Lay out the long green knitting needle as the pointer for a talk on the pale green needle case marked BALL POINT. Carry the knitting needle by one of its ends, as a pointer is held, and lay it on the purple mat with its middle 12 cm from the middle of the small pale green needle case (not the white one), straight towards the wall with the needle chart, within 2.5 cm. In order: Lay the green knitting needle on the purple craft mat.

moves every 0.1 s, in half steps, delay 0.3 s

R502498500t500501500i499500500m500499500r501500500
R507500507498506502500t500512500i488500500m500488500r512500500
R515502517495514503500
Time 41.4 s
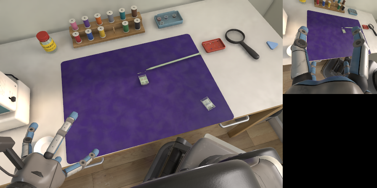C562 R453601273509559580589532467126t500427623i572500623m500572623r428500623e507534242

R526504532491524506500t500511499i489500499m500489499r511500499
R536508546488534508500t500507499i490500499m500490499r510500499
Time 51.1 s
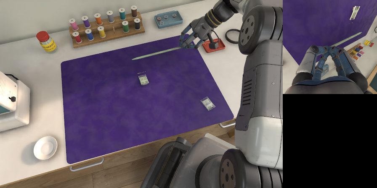C562 R533635375440580497433452557001t500491621i503500622m500506623r491500622e559564315

R429528496500518502500t500527477i462500456m500461456r538500459
R444544497500512500500i463500456
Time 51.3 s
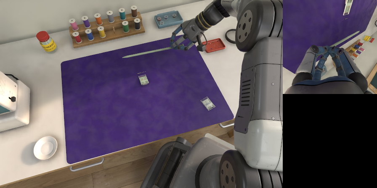C562 R522636374438578503441451564001t500491621i503500622m500506623r491500622e553558312

R466548497500508500500
R488542498
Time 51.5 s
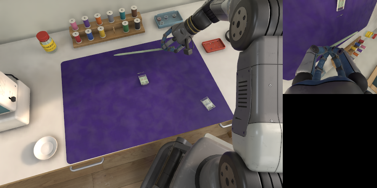C562 R514639374438578508446451568001t500492621i502500622m500506622r490500623e548556312

R498532500
R500522500
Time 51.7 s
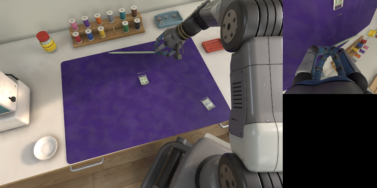C562 R510643373439578509448451570001t500492621i502500622m500506622r490500623e547557312

R500512498
R502506498
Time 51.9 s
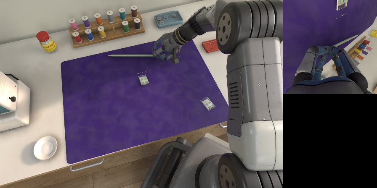C562 R509649373439578510449451570001t500492621i502500622m500506622r490500623e546561314

R502502498
hold
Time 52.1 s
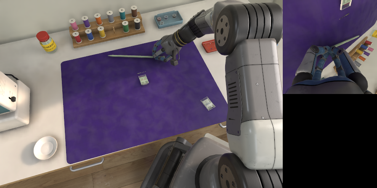C562 R509650373439578510449451570001t500492621i502500622m500506622r490500623e546562315

hold
R500498500t500523481i466500463m500465463r536500464
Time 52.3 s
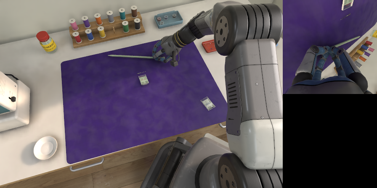C562 R509651373438578510449451570000t500492621i502500622m500506622r490500623e546562315

R500496500t500507493i486500485m500483484r518500484
R500494498t500487501i515500499m500512498r491500498
R500492498t500479503i527500502m500523501r481500501
R502490498t500477503r477500502
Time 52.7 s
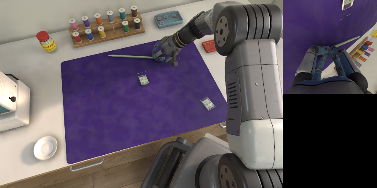C562 R509651373439578510449451570001t500492621i502500621m500506622r490500623e546562315

R502486498t500486502r483500503
R502480498r493500501
